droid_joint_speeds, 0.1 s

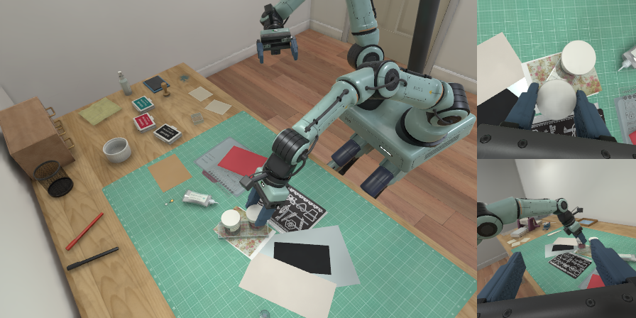R joints 18 -9 -3 119 75 79 54, 309 -156 1047, 42 90 -7, 91 -42 0, 94. L joints -31 52 -62 55 37 54 156, 585 188 840, 42 -3 -90, -7 -100 0, 51. Torso joints 191. Camera 774 612 1538, -24 -65 -72, -89 44 -9

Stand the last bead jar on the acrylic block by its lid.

[0.00, 0.00, 0.00, 0.00, 0.00, 0.00, 0.00, 0.00, 0.04, 0.05, 0.03, -0.02, 0.02, -0.04, 0.00, 0.54, 0.000]
